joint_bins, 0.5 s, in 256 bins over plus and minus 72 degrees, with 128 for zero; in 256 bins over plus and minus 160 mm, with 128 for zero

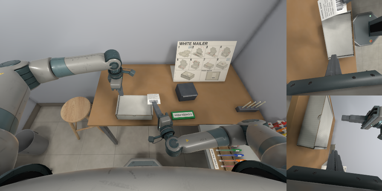R joints 34 36 -103 125 -54 -83 5, 481 -73 919, 95 25 -19, 18 4 98, 0. L joints 71 32 -88 107 72 -87 -17, 554 128 927, 0 1 -100, -100 2 0, 0. Torso joints 825. Base. Head -1 56. Camera 127 -1 1538, 56 -1 -83, -1 -100 0

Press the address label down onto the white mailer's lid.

120 106 126 102 115 123 133 0 124 108 126 114 123 129 134 0 128 128 128 128 128 128
